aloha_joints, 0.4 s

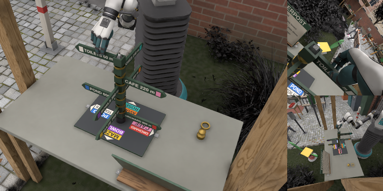R joints 63 21 78 -8 -97 11, 606 -472 431, 6 -20 -98, 84 -52 16, 10, tips 18 41 123, 22 67 124, 3 65 128, -10 40 66, -21 39 59. Torso joints 344. Base. Camera 1576 -557 1187, -65 19 -73, 23 97 4
[1.102, 0.369, 1.362, -0.143, -1.696, 0.184, 0.10, 0.018, 0.041, 0.123, 0.022, 0.067, 0.124, 0.003, 0.065, 0.128, -0.010, 0.040, 0.066, -0.021, 0.039, 0.059, 0.344, 0.000, 0.000, 0.000]

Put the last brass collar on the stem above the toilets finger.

[1.244, 0.349, 1.286, -0.179, -1.759, 0.130, 0.47, 0.015, 0.019, 0.124, 0.023, 0.081, 0.125, 0.006, 0.077, 0.125, -0.010, 0.040, 0.066, -0.021, 0.039, 0.059, 0.344, 0.000, 0.000, 0.000]
